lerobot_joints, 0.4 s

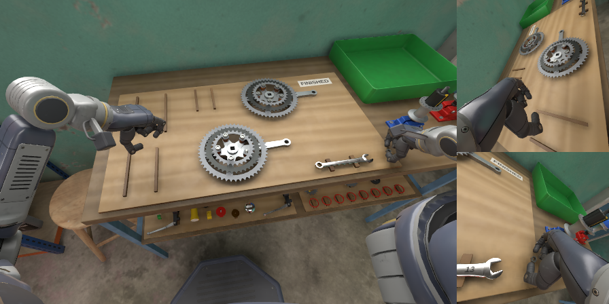R joints 102 95 -115 98 69 -31 36, 384 -541 8, 0 0 -100, 90 -43 0, 13, tips 17 27 107, 17 66 108, 7 43 74, -10 40 66, -22 39 60. L joints 52 55 -61 110 67 -88 -8, 451 144 101, 0 0 -100, -64 77 0, 19, tips 17 -23 106, 17 -71 108, 6 -44 74, -10 -40 66, -21 -39 60. Torso joints 507. Base. Camera 103 -12 536, 55 -8 -83, -15 -99 0
{"right_j1.pos": 101.7, "right_j2.pos": 95.5, "right_j3.pos": -114.9, "right_j4.pos": 97.8, "right_j5.pos": 69.2, "right_j6.pos": -31.4, "right_j7.pos": 36.1, "right_grip.pos": 13, "right_thumb_x.pos": 17.4, "right_thumb_y.pos": 27.2, "right_thumb_z.pos": 106.9, "right_index_x.pos": 17.4, "right_index_y.pos": 66.4, "right_index_z.pos": 108.0, "right_middle_x.pos": 6.6, "right_middle_y.pos": 43.2, "right_middle_z.pos": 73.9, "right_ring_x.pos": -9.8, "right_ring_y.pos": 40.1, "right_ring_z.pos": 65.8, "right_little_x.pos": -21.6, "right_little_y.pos": 39.1, "right_little_z.pos": 60.0, "left_j1.pos": 51.7, "left_j2.pos": 55.4, "left_j3.pos": -61.1, "left_j4.pos": 110.4, "left_j5.pos": 67.3, "left_j6.pos": -88.2, "left_j7.pos": -8.2, "left_grip.pos": 20, "left_thumb_x.pos": 16.9, "left_thumb_y.pos": -23.3, "left_thumb_z.pos": 106.2, "left_index_x.pos": 16.7, "left_index_y.pos": -71.1, "left_index_z.pos": 108.2, "left_middle_x.pos": 6.3, "left_middle_y.pos": -43.9, "left_middle_z.pos": 74.3, "left_ring_x.pos": -9.9, "left_ring_y.pos": -40.3, "left_ring_z.pos": 65.7, "left_little_x.pos": -21.0, "left_little_y.pos": -39.2, "left_little_z.pos": 59.8, "t1.pos": 507.1, "forward.pos": 0.0, "left.pos": 0.0, "turn_left.pos": 0.0}

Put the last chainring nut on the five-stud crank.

{"right_j1.pos": 101.7, "right_j2.pos": 95.5, "right_j3.pos": -114.9, "right_j4.pos": 97.8, "right_j5.pos": 69.1, "right_j6.pos": -31.3, "right_j7.pos": 36.1, "right_grip.pos": 6, "right_thumb_x.pos": 17.4, "right_thumb_y.pos": 32.2, "right_thumb_z.pos": 106.9, "right_index_x.pos": 18.4, "right_index_y.pos": 60.7, "right_index_z.pos": 108.0, "right_middle_x.pos": 6.6, "right_middle_y.pos": 43.4, "right_middle_z.pos": 73.5, "right_ring_x.pos": -9.8, "right_ring_y.pos": 40.1, "right_ring_z.pos": 65.9, "right_little_x.pos": -21.3, "right_little_y.pos": 39.1, "right_little_z.pos": 60.1, "left_j1.pos": 51.7, "left_j2.pos": 55.4, "left_j3.pos": -61.1, "left_j4.pos": 110.4, "left_j5.pos": 67.2, "left_j6.pos": -88.2, "left_j7.pos": -8.2, "left_grip.pos": 20, "left_thumb_x.pos": 16.9, "left_thumb_y.pos": -23.4, "left_thumb_z.pos": 106.2, "left_index_x.pos": 16.6, "left_index_y.pos": -71.1, "left_index_z.pos": 108.1, "left_middle_x.pos": 6.3, "left_middle_y.pos": -43.9, "left_middle_z.pos": 73.7, "left_ring_x.pos": -9.9, "left_ring_y.pos": -40.2, "left_ring_z.pos": 65.5, "left_little_x.pos": -21.5, "left_little_y.pos": -39.5, "left_little_z.pos": 59.2, "t1.pos": 507.0, "forward.pos": -0.1, "left.pos": -0.1, "turn_left.pos": 0.0}
